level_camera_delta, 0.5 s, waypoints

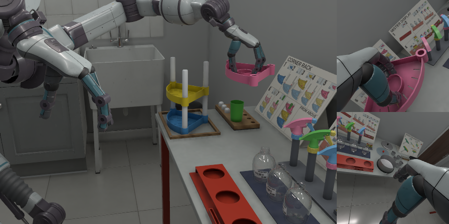R -195 266 694, 0 100 0, 94 0 -34, 119, tips 21 -14 152, 30 130 154, 6 130 155. L 283 337 1338, 2 100 -1, -98 2 20, 51, tips 22 -21 153, 34 -92 155, 9 -93 154. Base. Camera 624, 0 35 94, 100 1 0

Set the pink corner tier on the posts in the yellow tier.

R500500500500500500500t500500500 L360454598500500501485t503466492i498516497m500517495 B500500500
